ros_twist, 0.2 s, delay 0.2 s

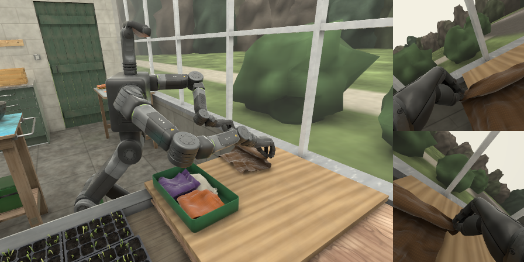R 631 -210 857, 38 12 -92, 87 28 40, 0, tips 13 41 125, 22 50 126, 3 51 125, -12 47 122, -27 49 109. L 529 27 866, 46 -8 -88, -84 -37 -40, 0, tips 12 -40 125, 21 -46 124, 4 -49 127, -13 -47 122, -28 -49 109. Base. Camera 202 -1178 1379, 9 93 -36, 99 -11 -4

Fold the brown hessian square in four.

right_twist: {linear: {x: -0.063, y: -0.024, z: -0.025}, angular: {x: 0.04, y: -0.14, z: 0.04}}
right_gripper: {position: 0.000}
right_thumb: {thumb_x: 0.000, thumb_y: 0.000, thumb_z: 0.000}
right_index: {index_x: 0.000, index_y: 0.000, index_z: 0.000}
right_middle: {middle_x: 0.000, middle_y: 0.000, middle_z: 0.000}
right_ring: {ring_x: 0.000, ring_y: 0.000, ring_z: 0.000}
right_little: {little_x: 0.000, little_y: 0.000, little_z: 0.000}
left_twist: {linear: {x: -0.069, y: -0.025, z: -0.032}, angular: {x: 0.10, y: -0.11, z: 0.09}}
left_gripper: {position: 0.000}
left_thumb: {thumb_x: 0.000, thumb_y: 0.000, thumb_z: 0.000}
left_index: {index_x: 0.000, index_y: 0.000, index_z: 0.000}
left_middle: {middle_x: 0.000, middle_y: 0.000, middle_z: 0.000}
left_ring: {ring_x: 0.000, ring_y: 0.000, ring_z: 0.000}
left_little: {little_x: 0.000, little_y: 0.000, little_z: 0.000}
cmd_vel: {linear: {x: 0.000, y: 0.000}, angular: {z: 0.00}}
